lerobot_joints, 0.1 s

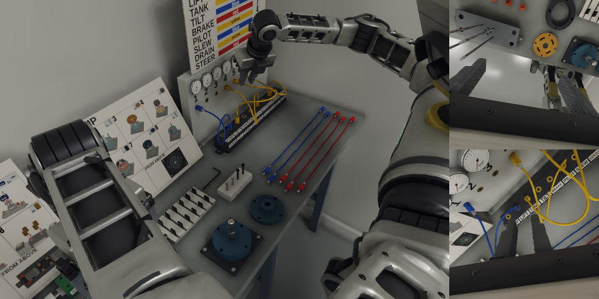R joints 89 41 -79 90 67 -93 -101, 565 -233 253, 37 -16 -92, -52 -85 -7, 22. L joints -16 118 21 100 117 -89 19, 386 406 317, 0 0 -100, 0 -100 0, 110. Torso joints 435. Base. Camera 117 502 735, 45 -60 -67, -82 -57 -4
{"right_j1.pos": 89.2, "right_j2.pos": 40.8, "right_j3.pos": -78.5, "right_j4.pos": 90.1, "right_j5.pos": 67.0, "right_j6.pos": -93.1, "right_j7.pos": -101.3, "right_grip.pos": 20, "left_j1.pos": -15.9, "left_j2.pos": 117.9, "left_j3.pos": 21.4, "left_j4.pos": 100.0, "left_j5.pos": 117.0, "left_j6.pos": -88.6, "left_j7.pos": 18.8, "left_grip.pos": 100, "t1.pos": 435.0, "forward.pos": 0.0, "left.pos": 0.0, "turn_left.pos": 0.0}

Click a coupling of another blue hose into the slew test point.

{"right_j1.pos": 88.8, "right_j2.pos": 47.5, "right_j3.pos": -76.8, "right_j4.pos": 91.0, "right_j5.pos": 70.9, "right_j6.pos": -98.1, "right_j7.pos": -98.5, "right_grip.pos": 20, "left_j1.pos": -15.9, "left_j2.pos": 117.9, "left_j3.pos": 21.4, "left_j4.pos": 100.0, "left_j5.pos": 116.9, "left_j6.pos": -88.6, "left_j7.pos": 18.8, "left_grip.pos": 100, "t1.pos": 435.1, "forward.pos": 0.2, "left.pos": 0.0, "turn_left.pos": 0.0}
